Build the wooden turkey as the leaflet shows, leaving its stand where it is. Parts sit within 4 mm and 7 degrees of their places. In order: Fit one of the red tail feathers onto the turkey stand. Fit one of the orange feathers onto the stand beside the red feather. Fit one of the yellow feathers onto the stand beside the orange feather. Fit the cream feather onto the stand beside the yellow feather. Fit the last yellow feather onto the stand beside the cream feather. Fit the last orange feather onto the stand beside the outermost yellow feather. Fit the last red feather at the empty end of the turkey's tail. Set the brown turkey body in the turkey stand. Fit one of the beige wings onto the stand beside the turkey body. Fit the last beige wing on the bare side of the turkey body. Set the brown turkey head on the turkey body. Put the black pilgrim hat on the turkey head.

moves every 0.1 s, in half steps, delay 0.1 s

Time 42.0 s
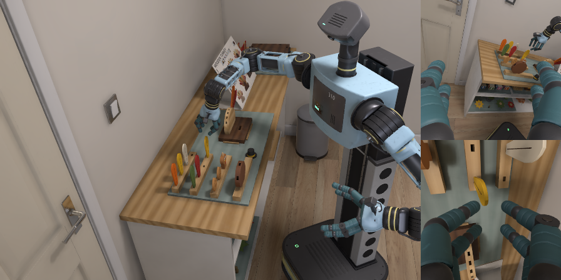C535 R473731601474595517407471524026t519479631i519521631m481521631r481479631e529680657 L567697440416523550541465585112t519566631i519434631m481434631r481566631e658716466

hold
hold
hold
hold
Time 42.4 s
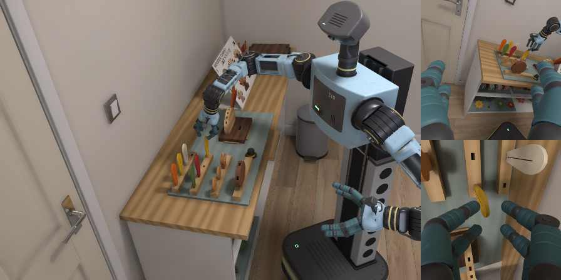C535 R472733599474595518407470523026t519479631i519521631m481521631r481479631e527681654 L567697440416523550541466585112t519566631i519434631m481434631r481566631e658716466

hold
R502500504
R503500507
hold
R502498504
R502498501
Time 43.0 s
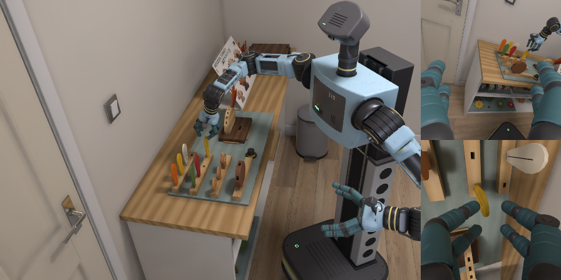C535 R472733599474595518407470523026t519479631i519521631m481521631r481479631e527681654 L567697440416523550541466585112t519566631i519434631m481434631r481566631e658716466

hold
hold
R502520501t500505500i500495500m500494500r500505500
R502540501
R502558501t500505500i500495500m500494500r500505500
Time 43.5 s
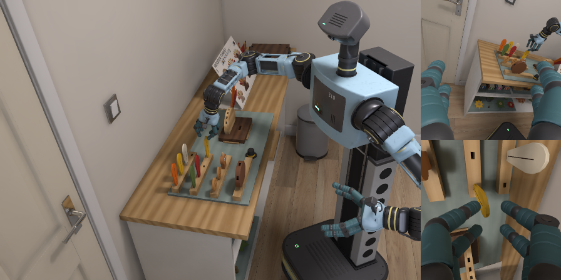C535 R472735599474595518407470523022t519481631i519519631m481519631r481481631e527681654 L567697440416523550541466585112t519566631i519434631m481434631r481566631e658716466

R502564501t500505500i500495500m500494500r500505500
R502552501t500505500i500495500m500494500r500505500
R503536502t500505500i500495500m500494500r500505500
Rt500505500i500495500m500494500r500505500
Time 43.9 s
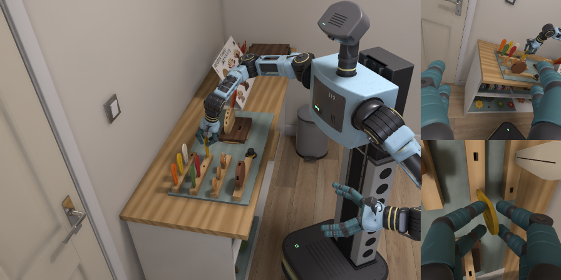C535 R472744599474595518407470523010t519487631i519513631m481512631r481487631e527684653 L567697440416523550541466585112t519566631i519434631m481434631r481566631e658716466

Rt500505500i500495500m500494500r500505500
R502502501t500505500i500495500m500499500r500501500
Rt500502498i500496498m500495497r500504498
Rt500506497i500490495m500488494r500510496
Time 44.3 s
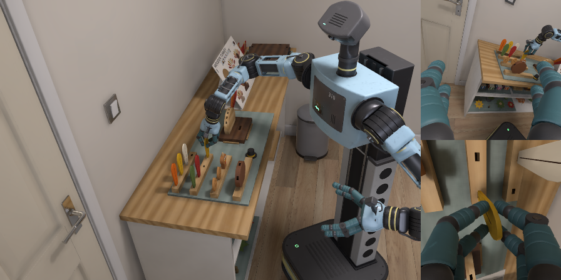C535 R472745599474595518407470523003t519491632i519511632m481510632r481489631e528685653 L567697440416523550541466585112t519566631i519434631m481434631r481566631e658716466

Rt500509495i500484492m500483491r500515493
Rr500515493
Rm500484492
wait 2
R502488501
R502472501
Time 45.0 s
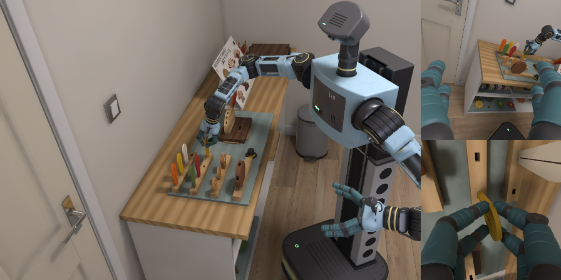C535 R472746599474595518407470523001t519492630i519509631m481508631r481491631e528685653 L567697440416523550541466585112t519566631i519434631m481434631r481566631e658716466

R502452501
R502434504
R507426519499500502500
R516424539496500500500
